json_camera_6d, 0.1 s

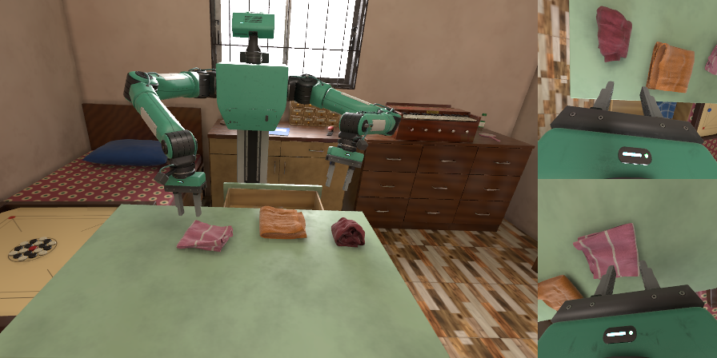R -237 97 876, 4 92 38, -98 -4 18, 45. L 229 21 983, -23 97 11, -97 -23 -7, 49. Base. Camera 1320, 4 -91 -40
{"right": {"position": [-0.237, 0.097, 0.876], "rotation": [-0.181, 0.382, -0.906, -0.983, -0.036, 0.181], "gripper": 0.045}, "left": {"position": [0.229, 0.021, 0.983], "rotation": [0.042, 0.120, -0.992, -0.971, -0.228, -0.069], "gripper": 0.049}, "base": [0.000, 0.000, 0.000]}

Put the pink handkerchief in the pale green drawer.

{"right": {"position": [-0.238, 0.102, 0.878], "rotation": [-0.182, 0.379, -0.907, -0.983, -0.037, 0.181], "gripper": 0.045}, "left": {"position": [0.229, 0.020, 0.983], "rotation": [0.042, 0.120, -0.992, -0.971, -0.228, -0.069], "gripper": 0.049}, "base": [0.000, 0.000, 0.000]}
